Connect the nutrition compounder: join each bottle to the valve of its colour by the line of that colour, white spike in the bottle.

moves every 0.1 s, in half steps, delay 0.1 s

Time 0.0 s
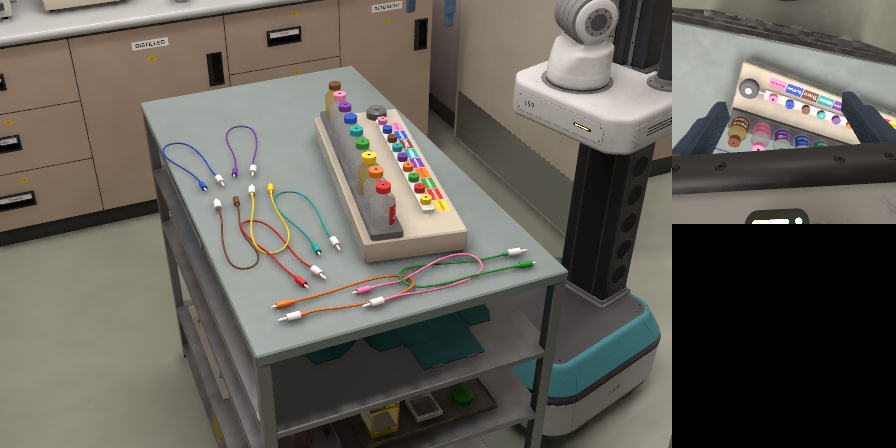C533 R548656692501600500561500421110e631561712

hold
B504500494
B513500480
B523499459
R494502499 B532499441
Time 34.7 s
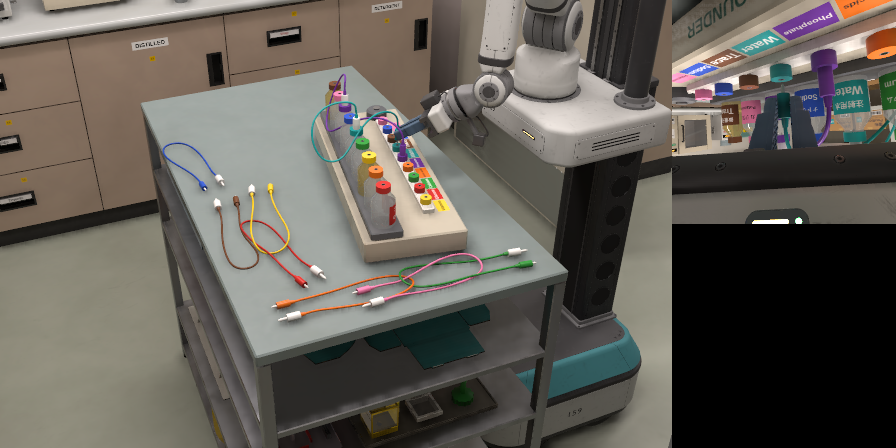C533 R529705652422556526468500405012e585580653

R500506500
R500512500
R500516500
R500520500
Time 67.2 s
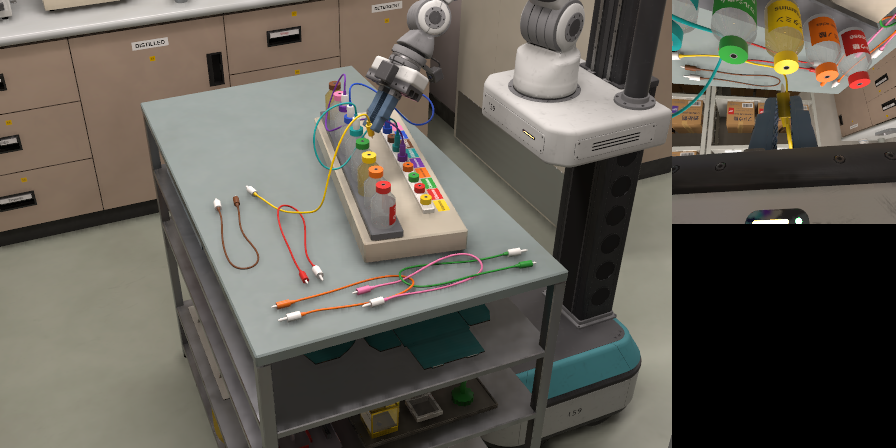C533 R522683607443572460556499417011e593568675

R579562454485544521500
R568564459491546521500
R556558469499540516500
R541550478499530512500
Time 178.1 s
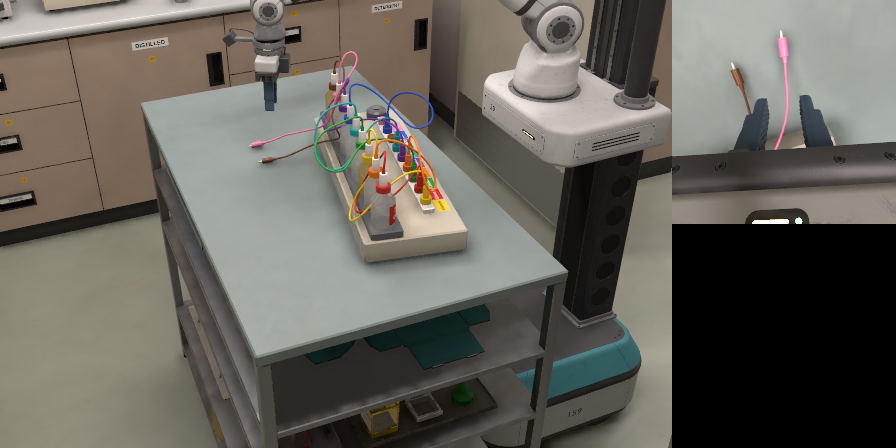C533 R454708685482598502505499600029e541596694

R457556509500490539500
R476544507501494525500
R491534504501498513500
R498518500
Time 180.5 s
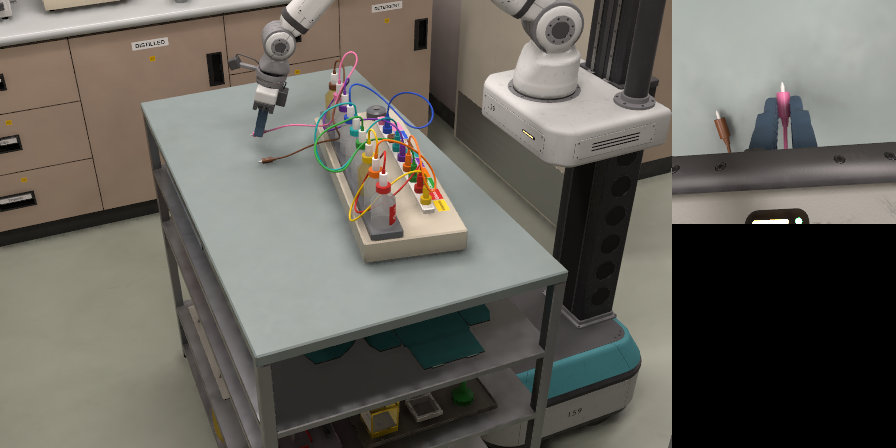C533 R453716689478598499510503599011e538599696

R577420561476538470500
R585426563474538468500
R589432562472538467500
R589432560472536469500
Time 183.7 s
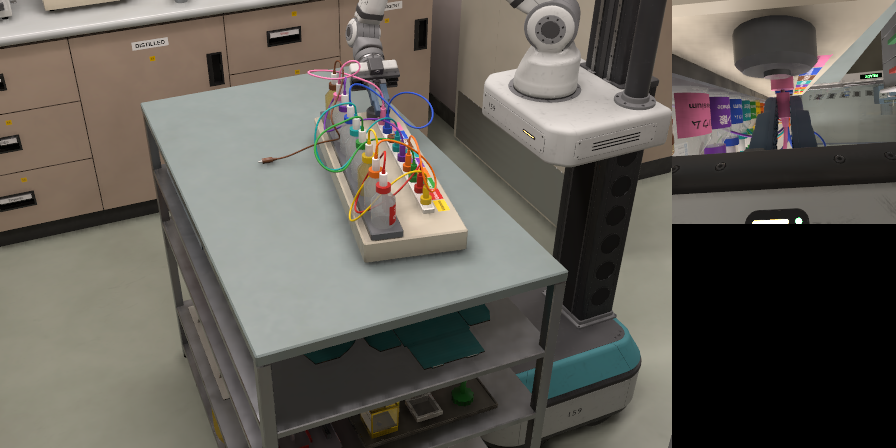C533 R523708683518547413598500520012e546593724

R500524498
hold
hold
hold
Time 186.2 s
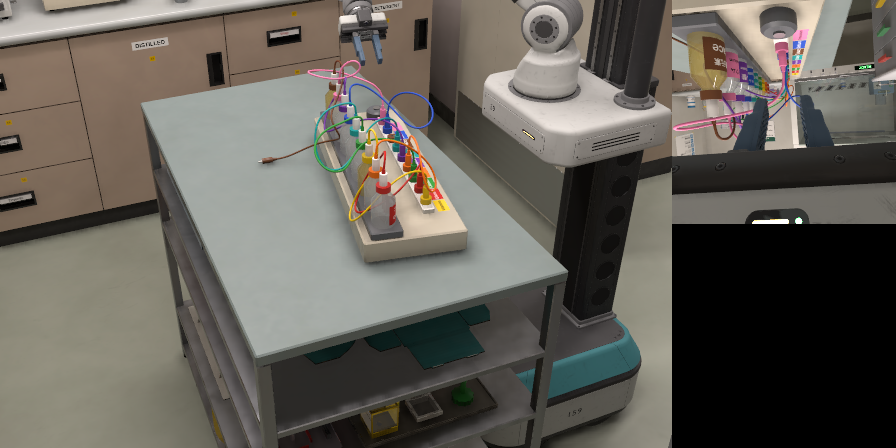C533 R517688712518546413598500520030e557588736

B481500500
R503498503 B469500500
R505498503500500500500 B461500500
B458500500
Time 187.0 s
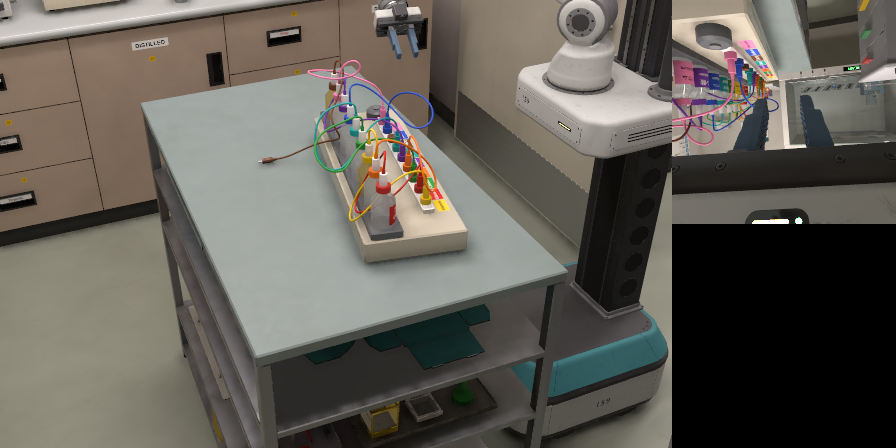C533 R542688722518546413598500520030e582588746

hold
hold
hold
hold
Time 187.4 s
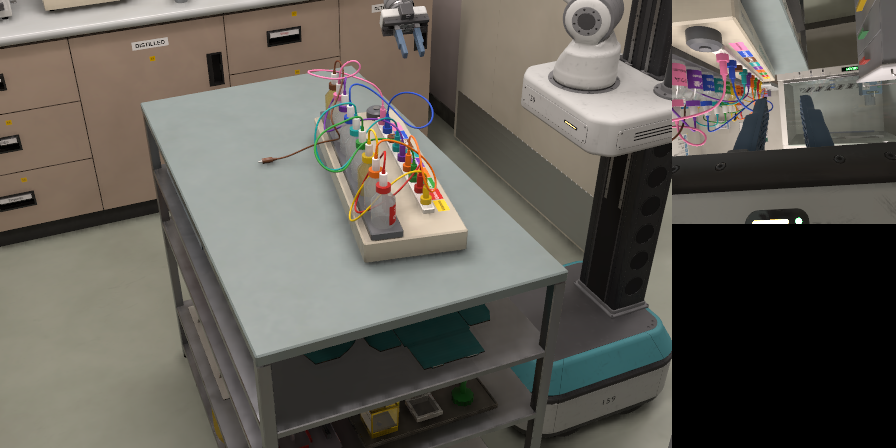C533 R543689723518546413598499520030e583588747

hold
hold
hold
R471502492514492511500
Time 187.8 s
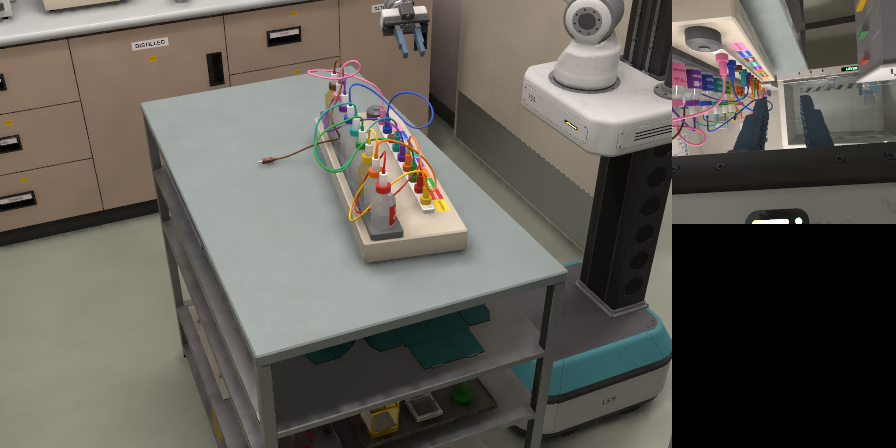C533 R543689723518546413598499520030e583588747

R436504484528482524500
R409506474538476535500
R394506471544472542500
R385502471547470547500
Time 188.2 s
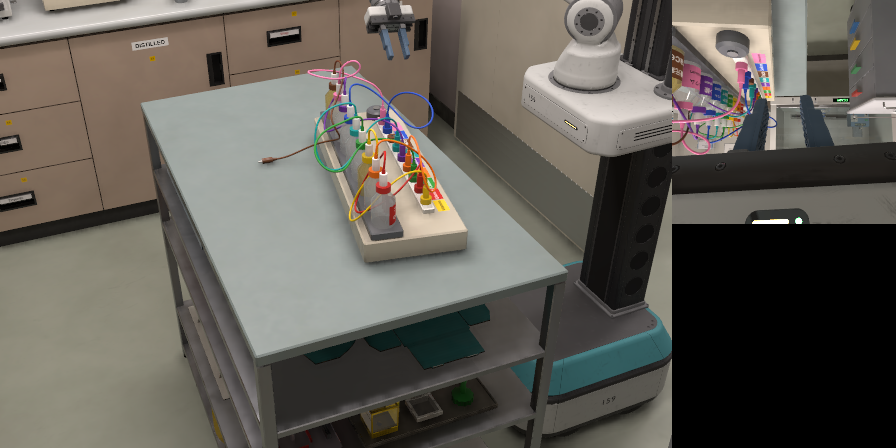C533 R528690719518567428593512535030e580586736

R380502468547468547500
R380500468543468546500
R380498468541466548500
R383498465537464545500
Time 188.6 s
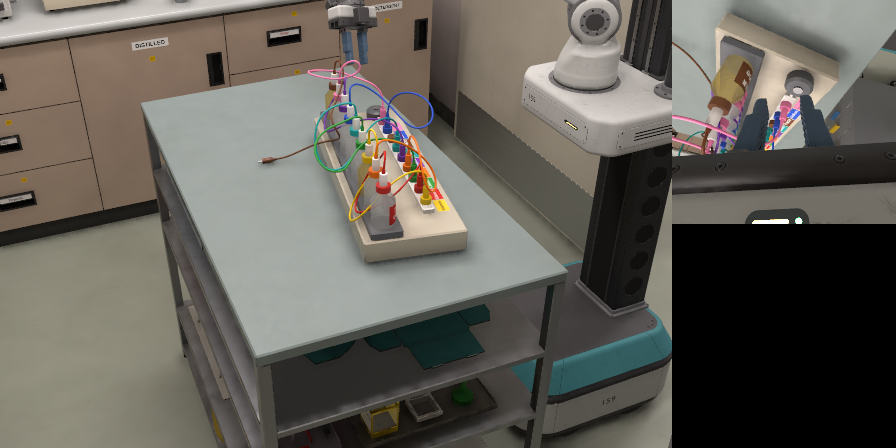C533 R499690711502592462570526566030e576586723

R384500457532462542500
R391506446527460536500
R400510434526460532500
R411518420523460527500
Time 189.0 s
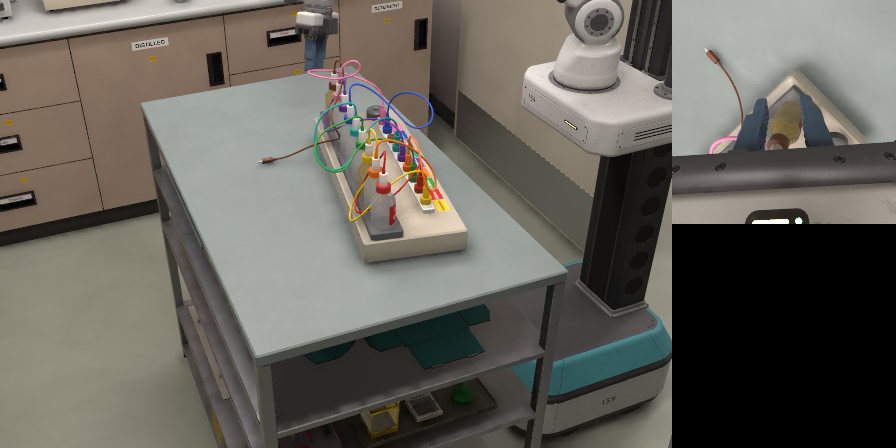C533 R478691702486597478543526587030e569593713

R421528411522460523500
R429542411522462521500
R439552411522464521500
R460564418522466521500
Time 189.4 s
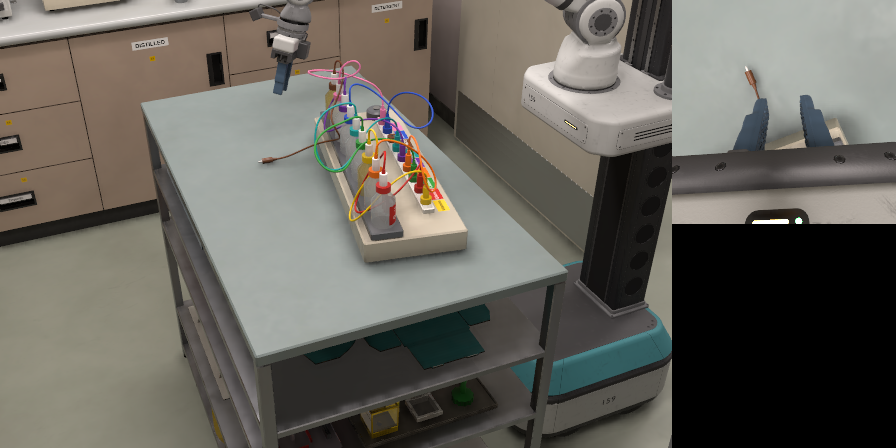C533 R460700680473596490508513599030e560606700

R480572430518470520500
R492568449514476519500
R499558465511482517500
R503542478506488509500
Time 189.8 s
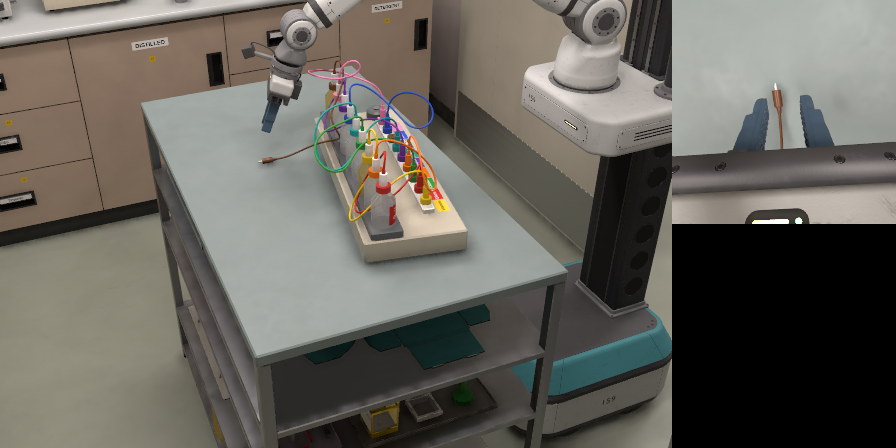C533 R457712669462592494490502599030e557612692

R502528490
hold
R500504502
hold
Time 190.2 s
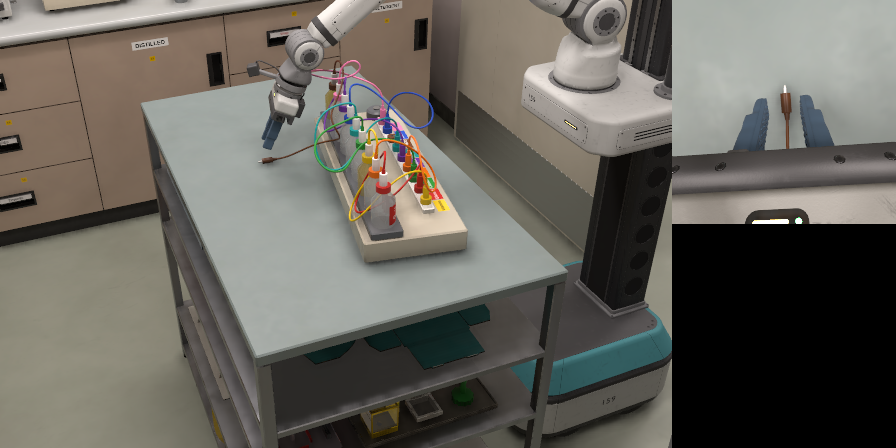C533 R457718667460592494486500599030e557614691

hold
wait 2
R502498500
hold
hold
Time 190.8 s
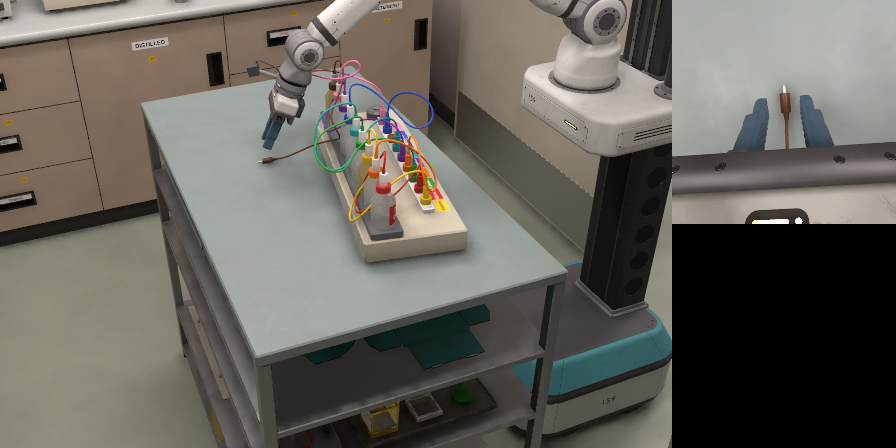C533 R457717667460592494486500599030e557614691

hold
R502526500
R502550500
R502552500
R500536500500500502500
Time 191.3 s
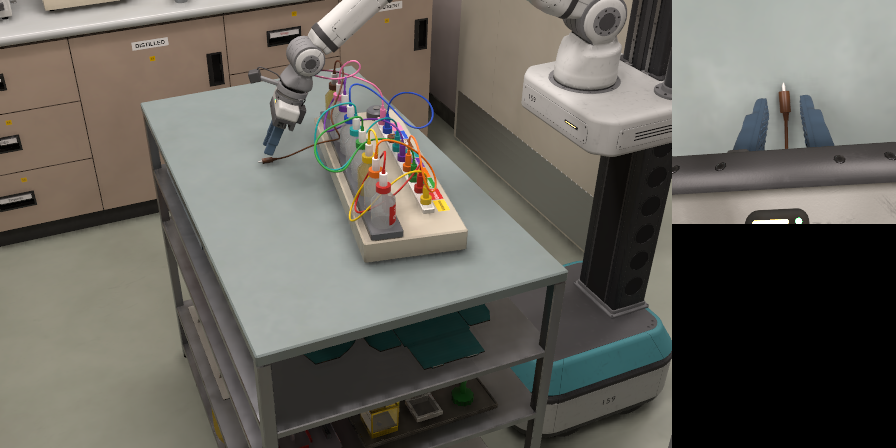C533 R457724667460592494486500599030e555618691

R502522500
R500510500500500500470
R500504500
hold
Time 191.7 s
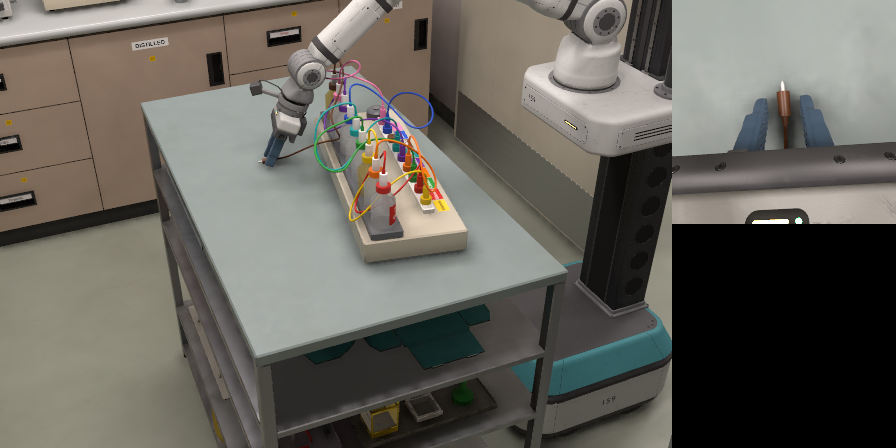C533 R457729667460591494486500599029e554620690

hold
hold
hold
R500494500
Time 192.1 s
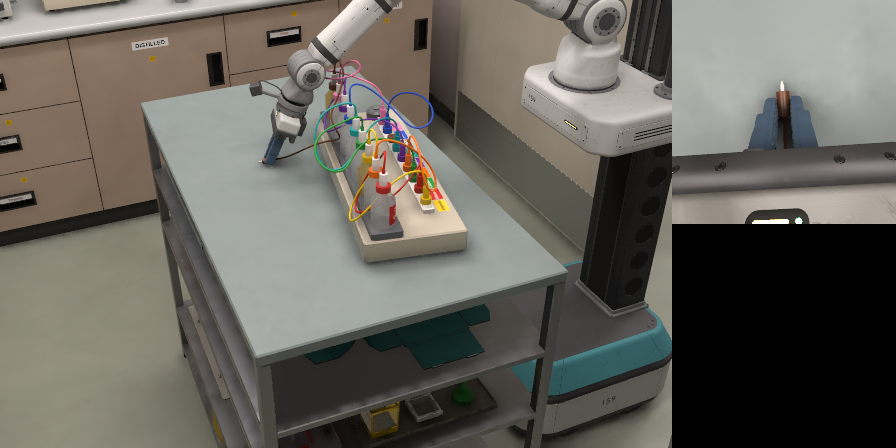C533 R457729667460591494486500599011e554620690

R501464496498504500500
R502430490492514500500
R511402478478534499500
R524390466464552496500
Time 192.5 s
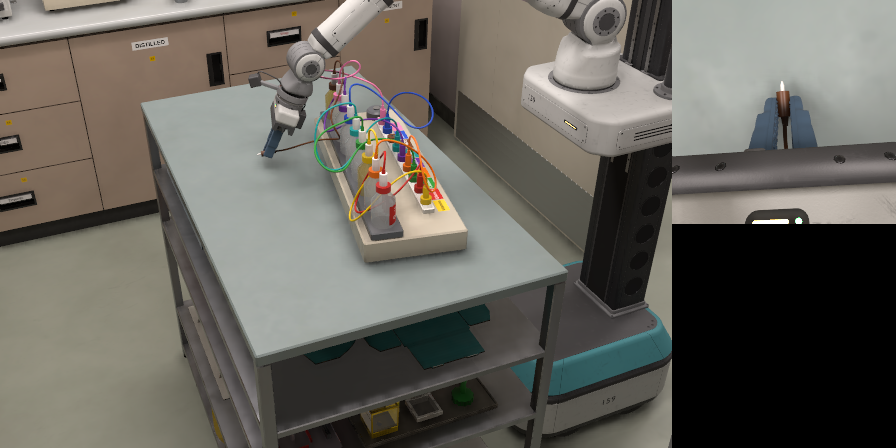C533 R458719665460591493494505600011e558612691

R536392467456560497500
R546400475453564498500
R554410485453564500500
R561418491451562500500
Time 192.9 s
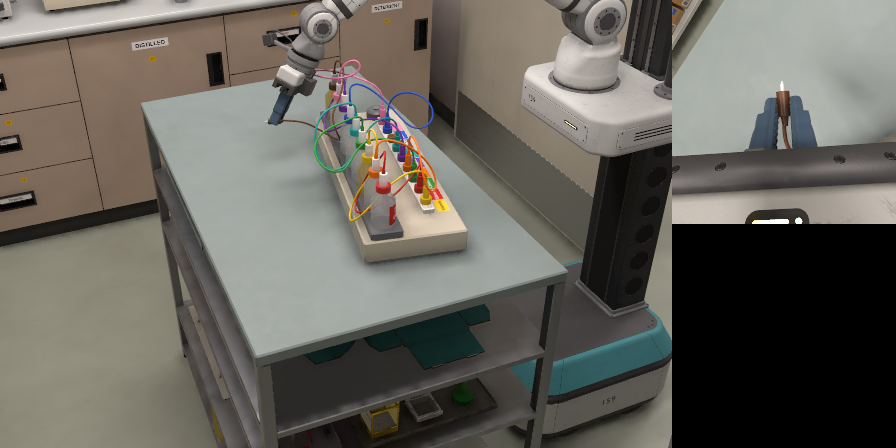C533 R466696659455588483539536585011e571594693

R567424492451562502500
R571430493453562502500
R575436492450560504500
R575442494450558506500
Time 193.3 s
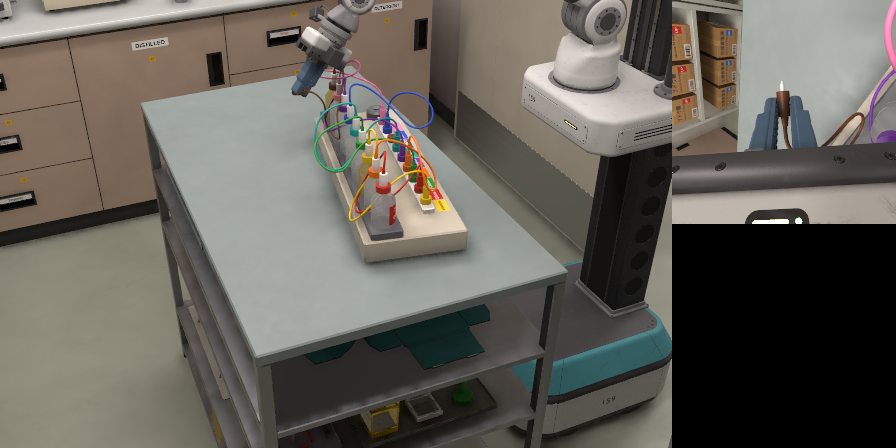C533 R481680657443579476568561540011e589578696

R568454498456550505500
R558466498463540502500
R551474499463536502500
R559480502456538503500
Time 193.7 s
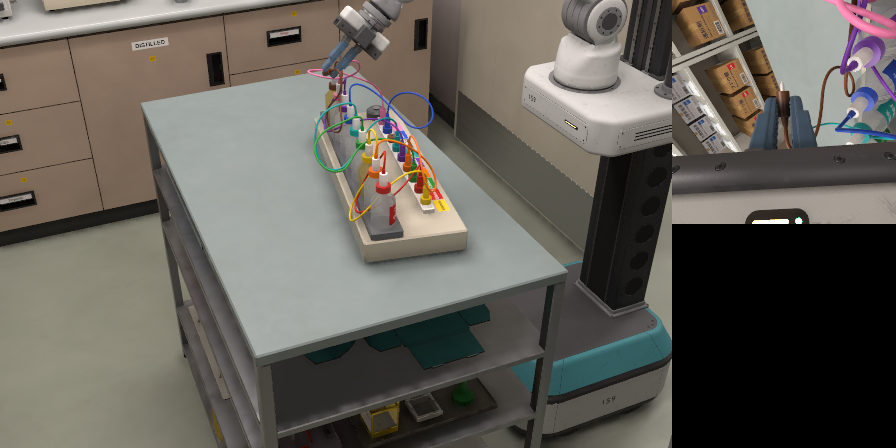C533 R495670657432569475572569492011e604570698

R570490507450542504500
R572508509446544503500
R566528514446546503500
R560544517447548501500
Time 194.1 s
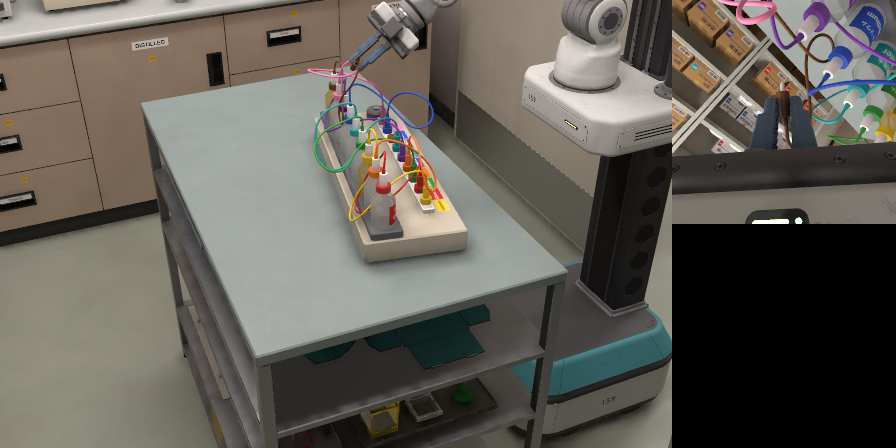C533 R512671659420556476557556440011e612567699

R558556516447548501500
R551568511449550499500
R543576507451550500500
R533580501455546499500
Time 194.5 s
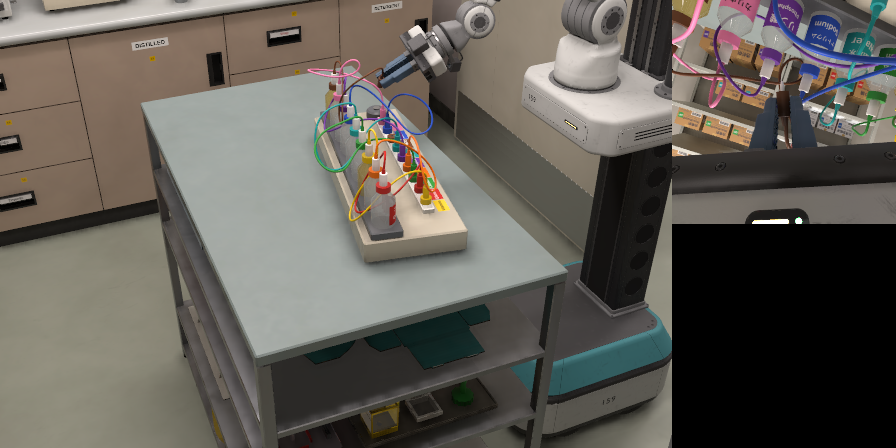C533 R523685662413548488527526407011e605571690

R523580497461540500500
R513568497467530499500
R505552497476522499500
R500534500486512499500
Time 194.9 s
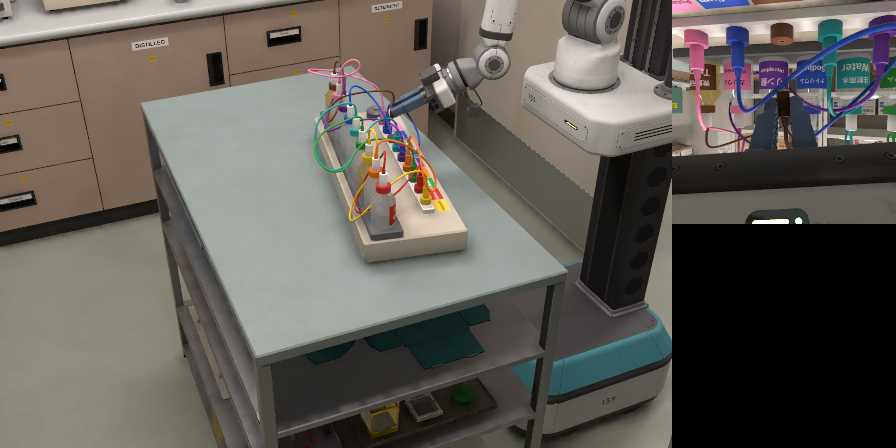C533 R527698662412547497506503400011e595581676

R500524500
R500512500
hold
hold
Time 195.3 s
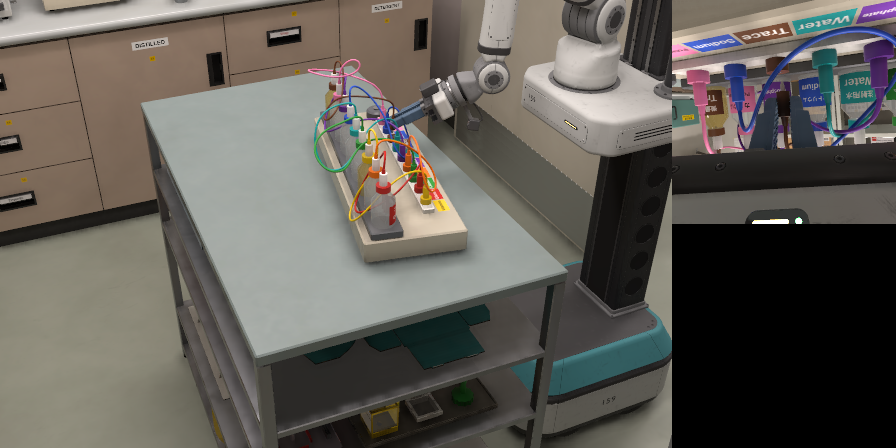C533 R527703662412547498502499400011e592584674

R501504504
R499508506502498500500
R499508504
R500506502
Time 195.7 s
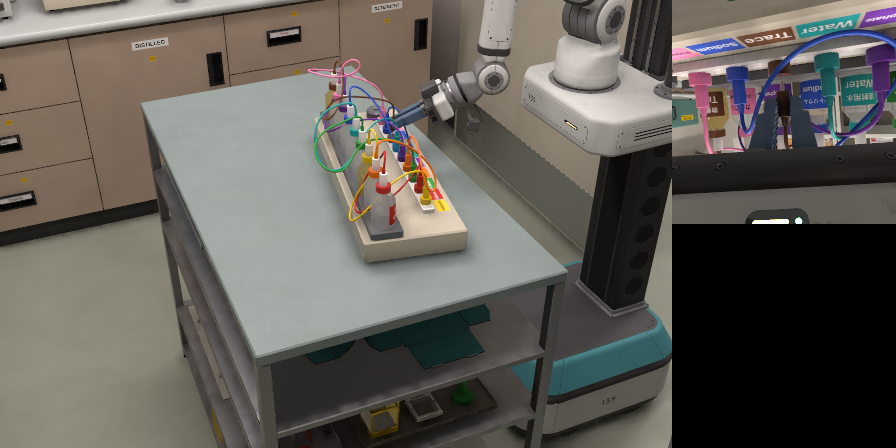C533 R527704663412547498503500400011e591585674

R500508500
R500512500
R500516500
R500520500
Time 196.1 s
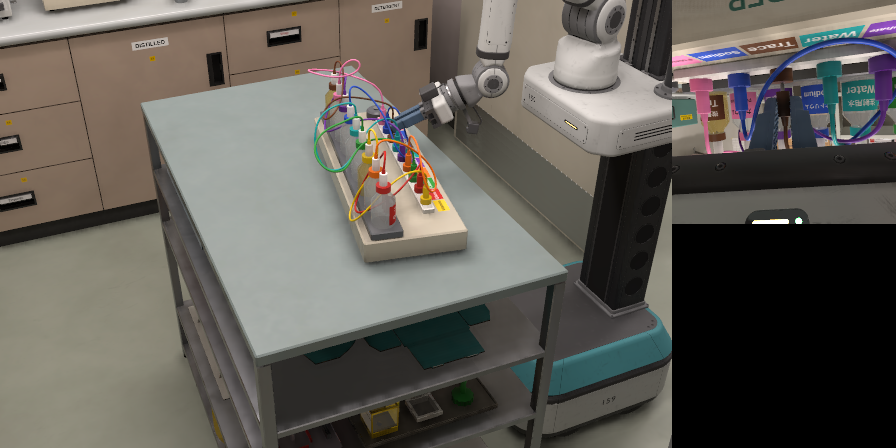C533 R527706663411546498503500400011e589587673

R500524500
R500528500
R500524500
R500524500499500494500
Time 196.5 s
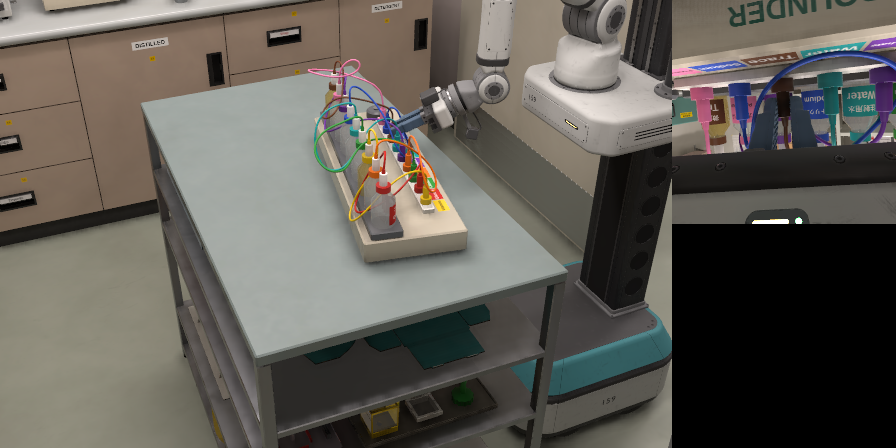C533 R527708663410543498503500400011e587590670

hold
hold
R502510500499500496500
R502500500500500500510
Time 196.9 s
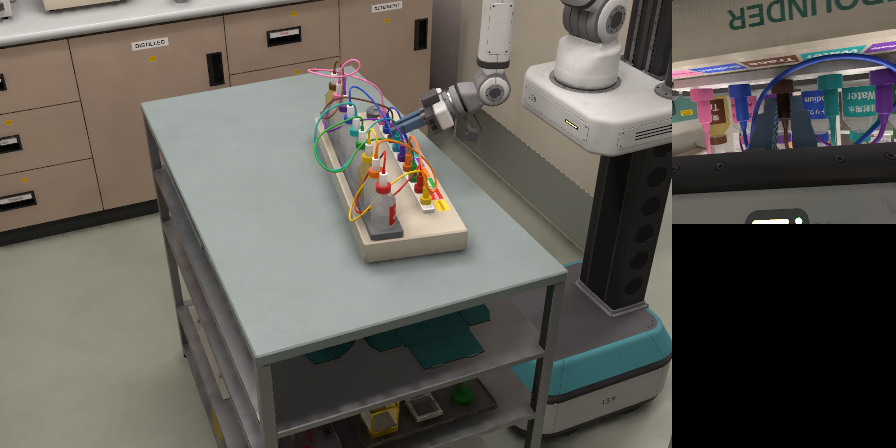C533 R527708663410543498503500400011e587590670

R502498500
hold
hold
R504498501
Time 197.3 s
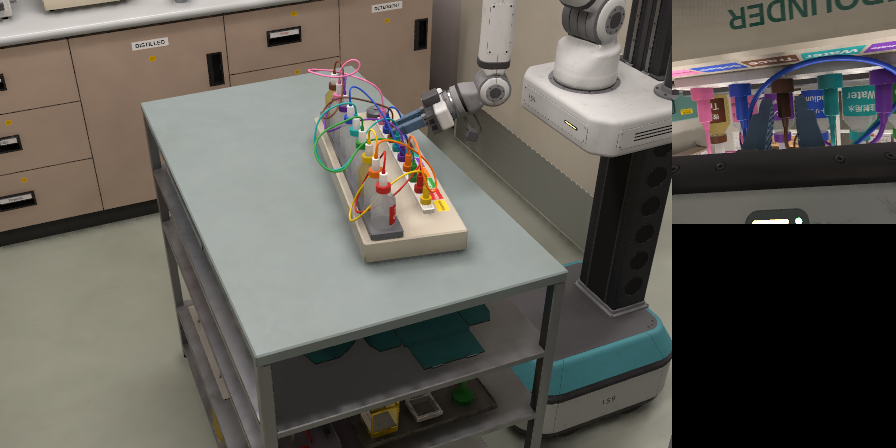C533 R527708663410543498503500400021e587590670

R520488500500500492500
R541470501499500485500
R554446497500502480500
R553428493501502476509
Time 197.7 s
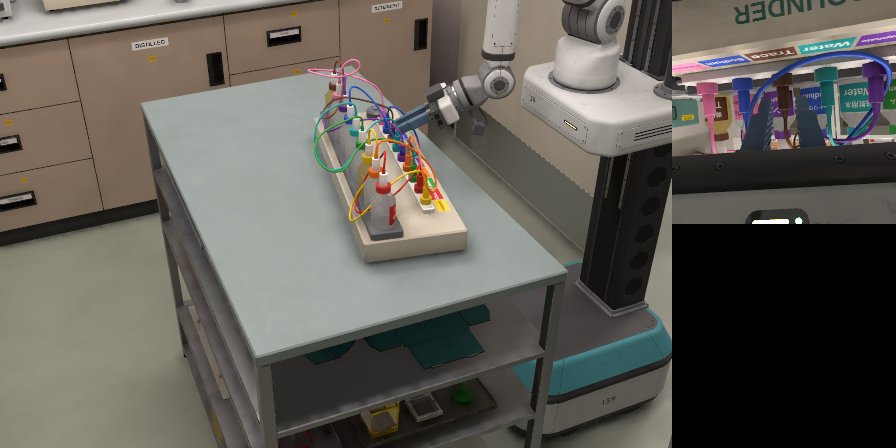C533 R533703663413549498502500400021e598580676

R520410494499502487500
R482400500499500506500
R460406504501498515500
R460418504501498516500
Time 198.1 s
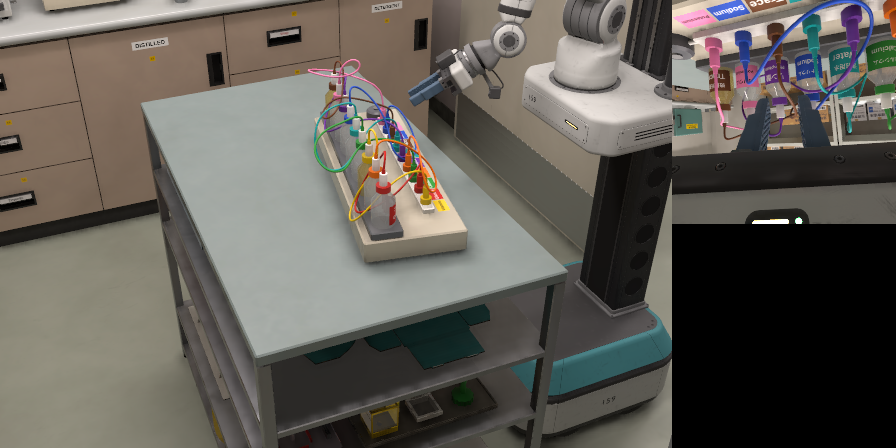C533 R533681662415552498502500400030e615567691

R469432504499500514500
R475446503499500512540
R481462502500500508500
R489474502501500506500
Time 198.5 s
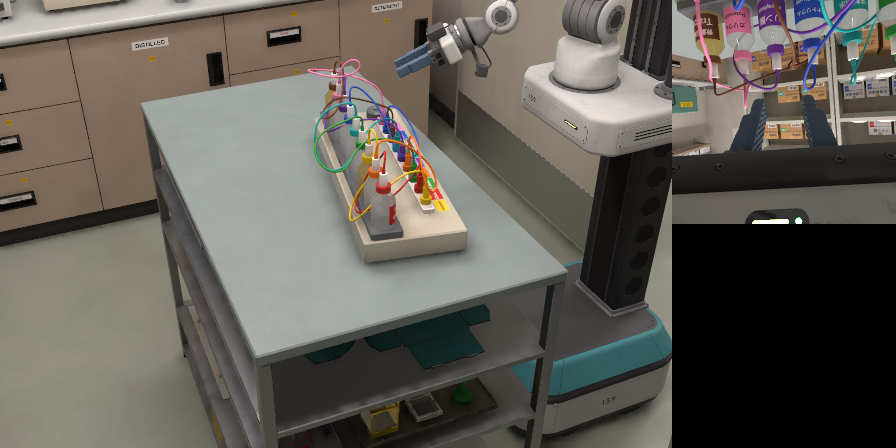C533 R528670663411545498503500400043e620565696

R496488501
R498496500
hold
hold
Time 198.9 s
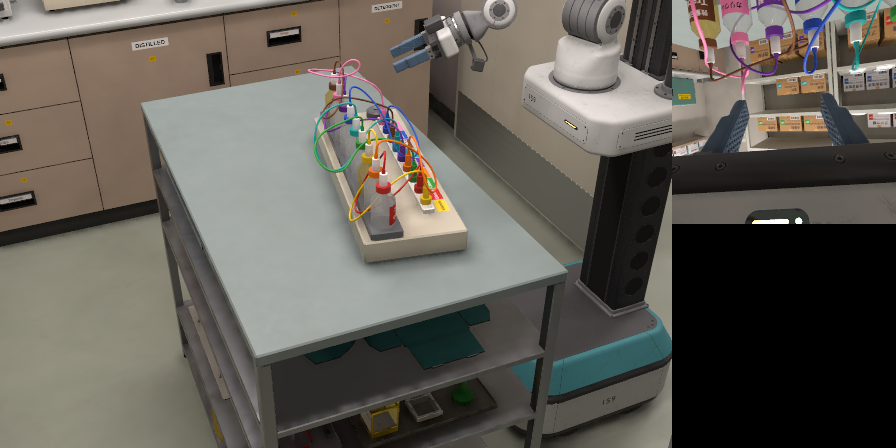C533 R527667663410543498503500400070e621565697

hold
hold
hold
hold
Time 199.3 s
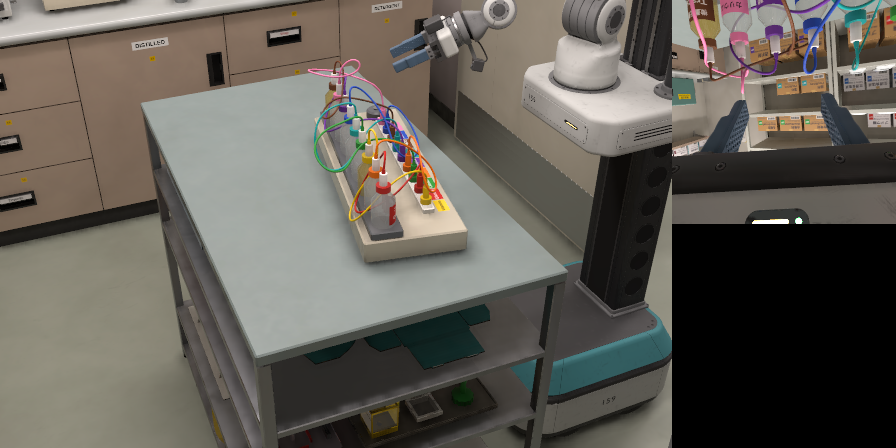C533 R527668663410543498503500400070e621565696

hold
hold
hold
hold
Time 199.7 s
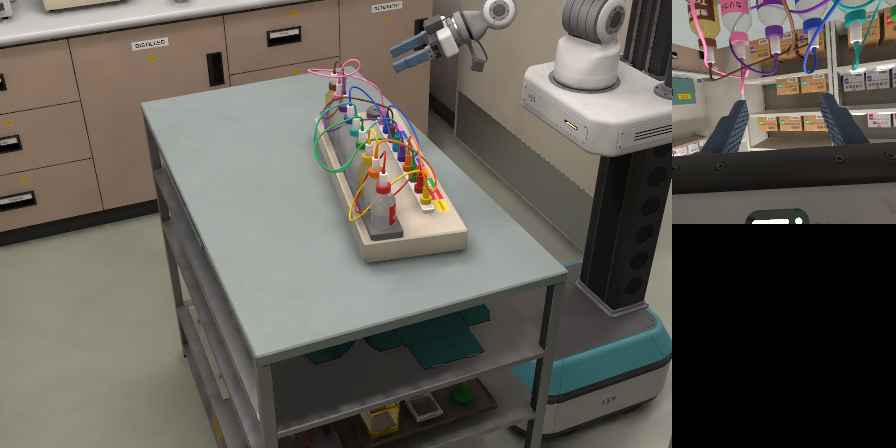C533 R527668663410543498503500400070e621565696

done
